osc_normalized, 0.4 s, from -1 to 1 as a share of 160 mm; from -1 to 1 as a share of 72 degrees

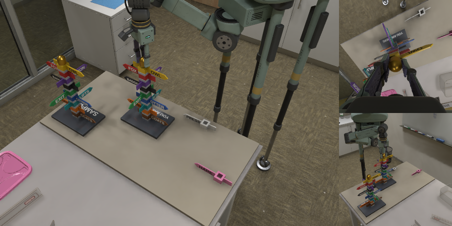R 649 81 1095, 0 0 -100, -12 99 1, 30. Base. Camera 969 994 1802, -29 -63 -72, -91 42 0

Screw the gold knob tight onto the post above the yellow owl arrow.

[-0.003, 0.000, 0.000, -0.001, 0.003, -0.697, 0.66, 0.000, 0.000, 0.000]
